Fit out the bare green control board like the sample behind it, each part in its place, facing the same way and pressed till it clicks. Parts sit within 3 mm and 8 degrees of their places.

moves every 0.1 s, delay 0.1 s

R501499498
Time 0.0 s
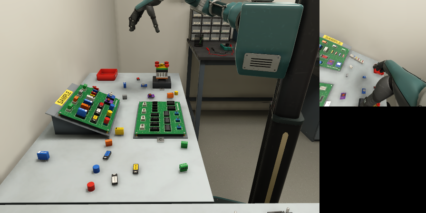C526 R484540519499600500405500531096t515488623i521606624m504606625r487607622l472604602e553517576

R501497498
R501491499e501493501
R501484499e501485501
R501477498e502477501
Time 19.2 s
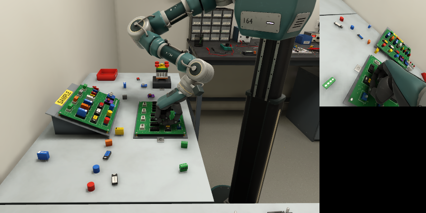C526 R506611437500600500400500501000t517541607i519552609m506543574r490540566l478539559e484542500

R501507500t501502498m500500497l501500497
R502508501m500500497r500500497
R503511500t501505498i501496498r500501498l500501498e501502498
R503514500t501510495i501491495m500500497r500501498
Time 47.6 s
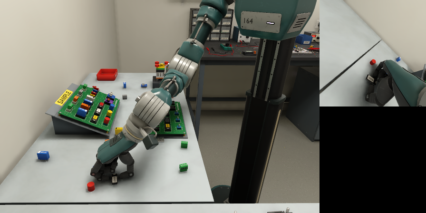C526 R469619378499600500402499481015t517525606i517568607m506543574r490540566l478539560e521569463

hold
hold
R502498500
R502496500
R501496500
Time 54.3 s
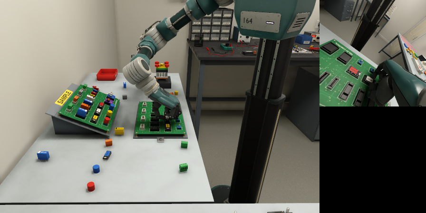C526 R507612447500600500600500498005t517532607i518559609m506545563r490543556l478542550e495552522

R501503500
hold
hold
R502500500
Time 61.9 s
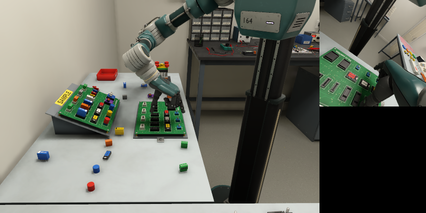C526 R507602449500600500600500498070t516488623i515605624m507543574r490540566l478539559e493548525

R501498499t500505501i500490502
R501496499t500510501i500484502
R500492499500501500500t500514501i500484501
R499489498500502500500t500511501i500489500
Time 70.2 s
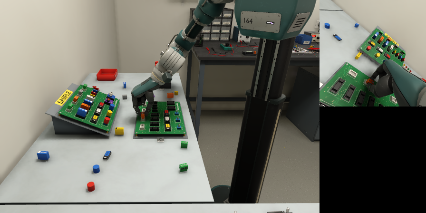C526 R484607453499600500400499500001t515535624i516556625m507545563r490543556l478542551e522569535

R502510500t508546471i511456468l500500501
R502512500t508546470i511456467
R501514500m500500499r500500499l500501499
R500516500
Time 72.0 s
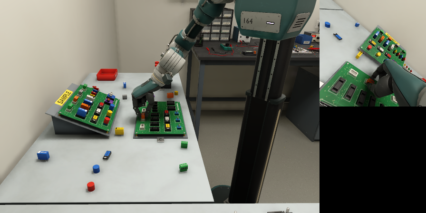C526 R484608453499600500400499500002t515535624i516558625m507545563r490543556l478542551e522569535

R501492500t500500499i500503500
R501488499t500500499i499503500
R503484497500498500500t500494500i499506500m500499504r500500503l500498503
R506482494500495500500r500499504l500499503
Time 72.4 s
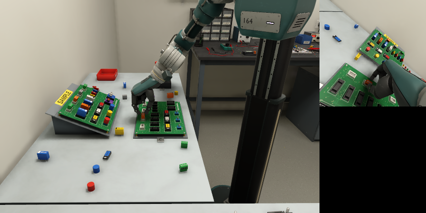C526 R483604453499600500400499500005t515533623i516561625m507545563r490543556l478542551e521568535

R513485487500487500500t500495501m500498505r500497504l501498506
R520490480500479500500m499500506r500498505l500499503
R526496473500471500500r500499505l500500503
R530499468500467500500m500501504r500501503l500500502e488493498
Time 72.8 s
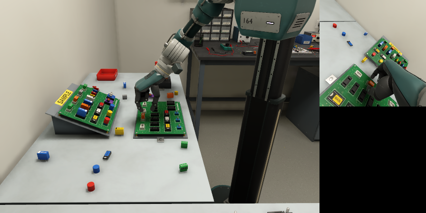C526 R489599447499600500402499479012t514527624i515566625m506543570r490540562l478540556e518567534

R532500466500465500500r500500502
R532499466500465500500m500500502r500500502l500500501
R532499466499465499500l501500501
R532500465499465499500
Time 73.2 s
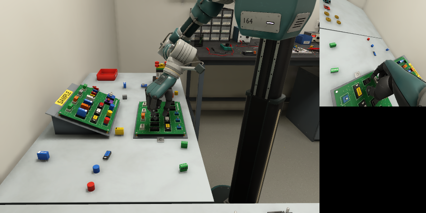C526 R501599433499600501424499435013t514527624i515566625m506544573r490540566l478540558e514566531

R532502466499464499500
R532504466499465500500l500499501
R528510470499469500500
R524516475500474500500
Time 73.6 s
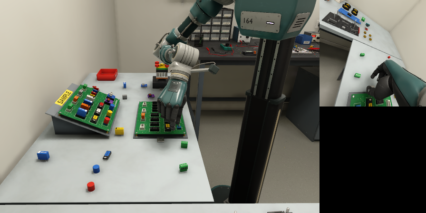C526 R513600419499600500463499407013t514527624i515566625m506544574r490540566l479539559e509565524

R516517484500483499500
R510514491499491499500
R504508497
R503503499500499500500
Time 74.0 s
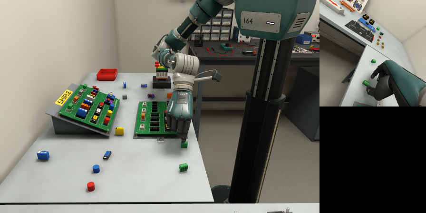C526 R519607413499600500484499401013t514527624i515566625m506544574r490540566l479539560e507566518

hold
hold
R501500500
hold
R501502500
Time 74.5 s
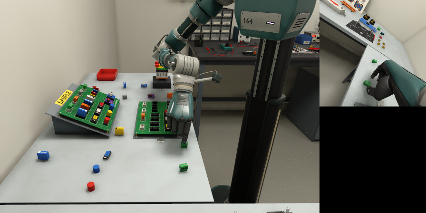C526 R519607413499600500485500401013t514527624i515566625m506544574r490540566l479539560e507566518

R501506500500499500500
R502509500
R502510500
R501509500
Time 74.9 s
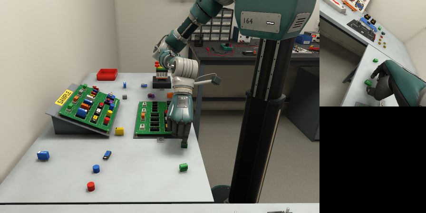C526 R519610413500600500485500401013t514527624i515566625m506544574r490540566l479539560e507566518

R501507500
hold
hold
R501500500
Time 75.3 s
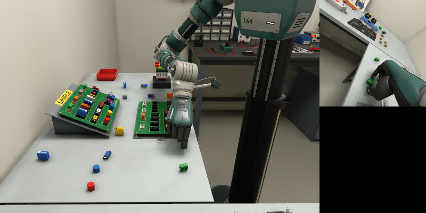C526 R519612413500600500485500401013t514527624i515566625m506544574r490540566l479539560e508567519

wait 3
Rt501502500i500497500
Rt500505500i500495500
Ri500495500
Rt500504500i500495500
Rt500504500i500495500
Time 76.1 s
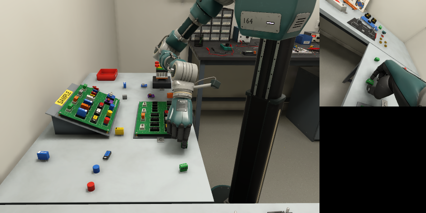C526 R519612413500600500485500401007t515531624i515562625m506544574r490540566l479539560e508567519

Rt500504500i500495500
Rt500504500i501494500
Rt501502499i501496498
Rt501508497i502491496m500500498r500500498l500501498
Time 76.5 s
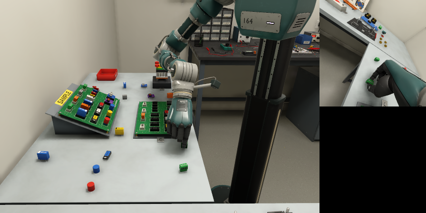C526 R519612413500600500485500401002t515534625i516558626m506544574r490540566l479539560e508567519

Rt501514495i502487494m500500497r500500497l501500497
R502499499m500500497l501500497
R502495500m500500497r500500497l501500497
R501489500t502513496m500500497r500500497
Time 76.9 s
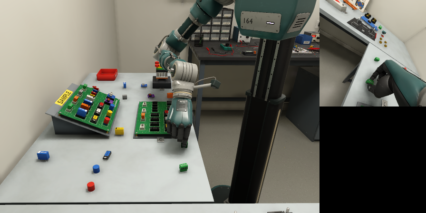C526 R519612413500600500485500401001t515534624i516556625m506544571r490540564l479539557e508567518

R499481501500502500500m500500497r500500497l500500498e492494501
R496476503500505500500m500500497r500500497l500500498
R489476507500513501500
R483479512500521501500m500500497r499501497l500501498
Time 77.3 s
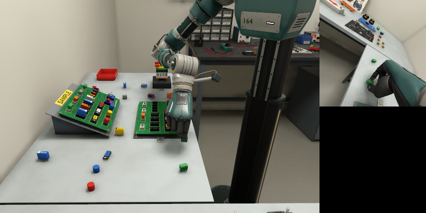C526 R518605414500600500482500402001t515534624i516556625m506544568r491540560l479539554e506565518

R478487517500528500500
R474494520500533500500m500500497
R472498520501535500500m500501498r500501499l500501499
R471499520501535500500
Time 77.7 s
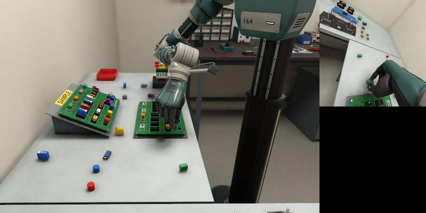C526 R509599420500600499448499414001t515534624i516556625m507544564r490541557l479540552e509567522

R471500520501535501500
R471501520500535501500t502514496i502488496m500500499r500501499l500501499e511507498
R471501520500535501500e509507495
R472502520501534500500
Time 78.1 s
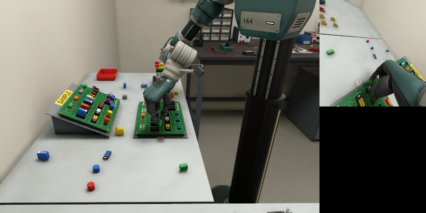C526 R497599429499600500414499449001t515535624i516556625m507545563r490542557l478541551e515570523

R476506518501531500500
R480511515501526501500
R487513510501517501500
R494511505501509500500
